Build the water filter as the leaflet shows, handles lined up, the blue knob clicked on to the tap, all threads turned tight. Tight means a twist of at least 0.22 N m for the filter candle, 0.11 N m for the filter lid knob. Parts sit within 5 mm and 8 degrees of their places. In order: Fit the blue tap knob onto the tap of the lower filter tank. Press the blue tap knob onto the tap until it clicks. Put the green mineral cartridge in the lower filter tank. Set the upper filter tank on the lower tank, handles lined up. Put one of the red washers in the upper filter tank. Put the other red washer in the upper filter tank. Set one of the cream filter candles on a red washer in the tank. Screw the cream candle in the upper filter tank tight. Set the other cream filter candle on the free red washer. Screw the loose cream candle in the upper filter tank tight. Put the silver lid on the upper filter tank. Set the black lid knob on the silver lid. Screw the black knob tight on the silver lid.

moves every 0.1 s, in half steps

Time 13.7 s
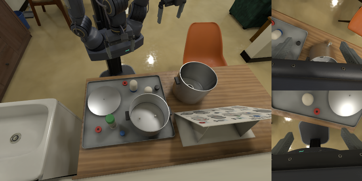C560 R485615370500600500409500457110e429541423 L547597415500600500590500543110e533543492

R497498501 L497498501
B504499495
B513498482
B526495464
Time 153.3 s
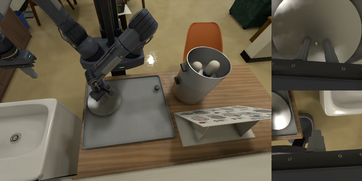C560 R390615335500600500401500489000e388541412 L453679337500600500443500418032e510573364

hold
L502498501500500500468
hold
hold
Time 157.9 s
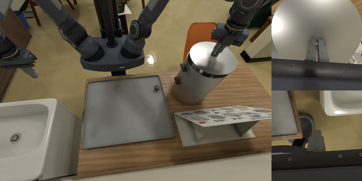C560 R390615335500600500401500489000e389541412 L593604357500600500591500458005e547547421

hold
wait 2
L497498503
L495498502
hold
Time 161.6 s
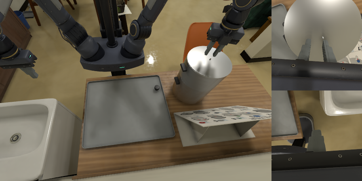C560 R390615335500600500401500489000e389541412 L586602358500600500598500480032e545546424

L389464504500438500500
L378488505500440500504
L374512505500440500500
L380534505502438501504
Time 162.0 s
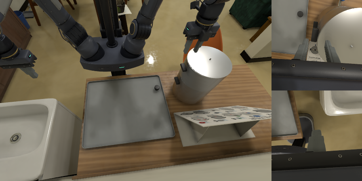C560 R390615335500600500401500489000e389541412 L561601359500600500597500523041e540543433

L395562505502434501500
L415586504499432502504
L437604503497434501500
L454614504499436502504
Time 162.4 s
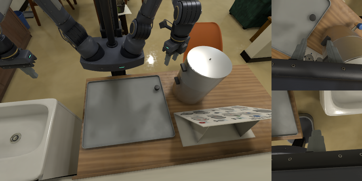C560 R390615335500600500401500489000e389541411 L545621359500600500576500565049e539543436

L465624502499436502500
L476622501500438500503
L482626502500440500500
L489622502498444499503
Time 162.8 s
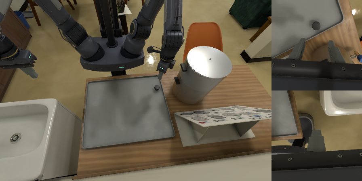C560 R390615335500600500401500489000e389541411 L540647359500600500541500591055e542544426

L493616502498450499500
L495604502498454499500e522524427
L497582501497464501500
L499558502497476501500
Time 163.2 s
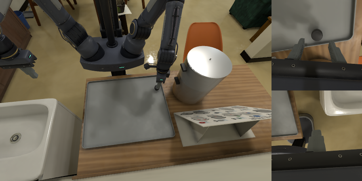C560 R390615335500600500401500489000e389541412 L539667359500600499513501599055e546549411

L501532503500486500500
hold
hold
hold
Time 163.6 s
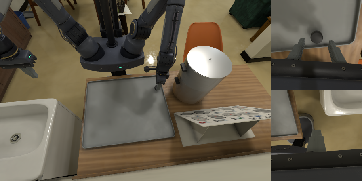C560 R390615335500600500401500489000e389541412 L539670359500600500508500600055e546550408

hold
hold
hold
L502498501
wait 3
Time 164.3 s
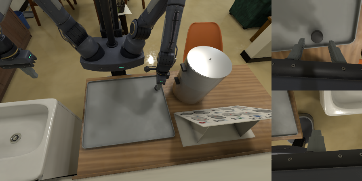C560 R390615335500600500401500489000e389541412 L539670359500600500509500600055e546550408

L499516502
L499534502
L499544502
L499540502
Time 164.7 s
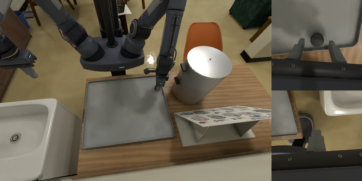C560 R390615335500600500401500489000e389541412 L539675359500600500509500600055e547552403

L499532502
L499524502
L499514502
hold
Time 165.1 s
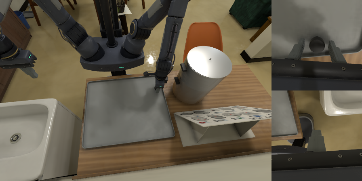C560 R390615335500600500401500489000e389541412 L539681359500600500509500600055e547555398

hold
L499498502500500500470
hold
hold
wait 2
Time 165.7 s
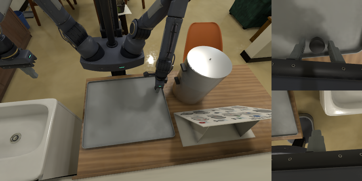C560 R390615335500600500401500489000e389541412 L539681359500600500509500600044e547555398

hold
hold
hold
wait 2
L501474503500492500500
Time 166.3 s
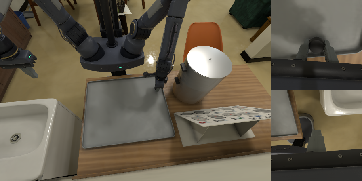C560 R390615335500600500401500489000e389541412 L539681359500600500508500600032e547555398

L501444503500480500500
L502410501498470499500
L502388501500462500500
L504376501500456500500
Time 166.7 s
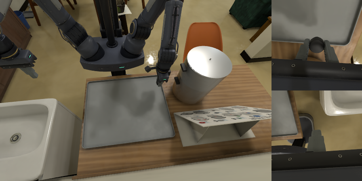C560 R390615335500600500401500489000e389541412 L540661359500600500485501599032e544548412

L507370503500452500500
L512368502500450500500
L519370501502450501500
L525374501502450501500
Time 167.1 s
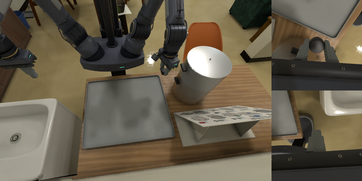C560 R390615335500600500401500489000e389541412 L543634359500600500451500587032e540543429

L534374500500446500500
L544380502500446500500
L558386501500444500500
L577400500501444498500
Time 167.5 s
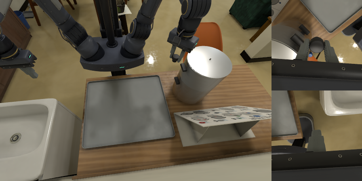C560 R390615335500600500401500489000e389541411 L552609359500600499422500562032e539543436

L595418498501444498500
L614438499502446501500
L623458498500450500500
L622470500501456498500
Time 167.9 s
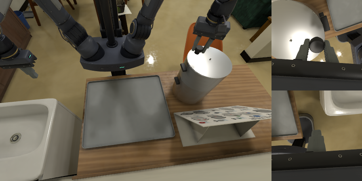C560 R390615335500600500401500489000e389541411 L576598358500600499404500529032e541544430

L611476500501460498500
L585480501500470500500
L562486500499478497500
L532492501499488497500
